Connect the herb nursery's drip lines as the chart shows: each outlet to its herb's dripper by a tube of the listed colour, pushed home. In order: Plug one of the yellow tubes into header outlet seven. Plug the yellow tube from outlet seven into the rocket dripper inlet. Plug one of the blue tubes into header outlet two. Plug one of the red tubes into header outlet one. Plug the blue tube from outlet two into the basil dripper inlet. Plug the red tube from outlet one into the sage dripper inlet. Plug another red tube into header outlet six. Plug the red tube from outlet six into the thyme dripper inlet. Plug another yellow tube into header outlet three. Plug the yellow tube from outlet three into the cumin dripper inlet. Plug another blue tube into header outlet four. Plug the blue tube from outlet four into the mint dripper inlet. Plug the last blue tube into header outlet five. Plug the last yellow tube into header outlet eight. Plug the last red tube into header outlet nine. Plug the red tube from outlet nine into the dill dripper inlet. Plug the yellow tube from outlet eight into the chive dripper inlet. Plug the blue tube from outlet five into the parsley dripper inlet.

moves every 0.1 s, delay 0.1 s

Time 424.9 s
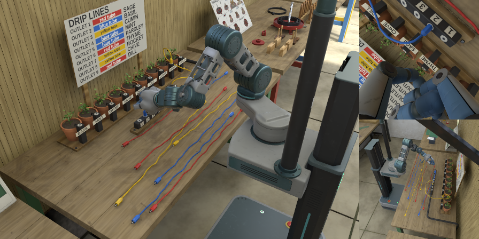C535 R456686551444548567426507434000t500486654i483500623m500499648r523500594e533608521

hold
R500500501
hold
hold
R505498495
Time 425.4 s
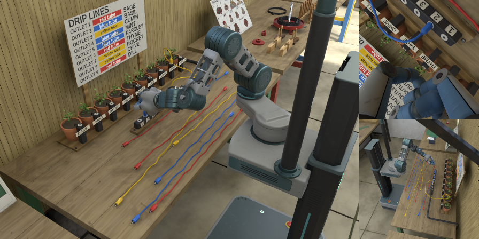C535 R455686551443547567426506433000t500486654i483500623m500499648r523500594e533608520

R509496489
R514493483
R517490480
R519482477
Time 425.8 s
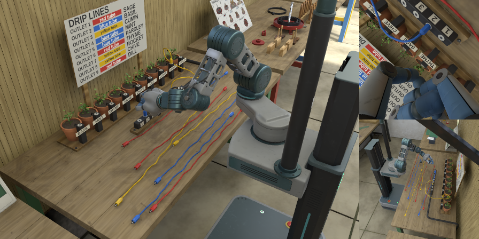C535 R459684547443547567426506433000t500486654i483500623m500499648r523500594e536607519

R520474477
R521469477e515483499
R522468479e511480500
R525470479e509480500
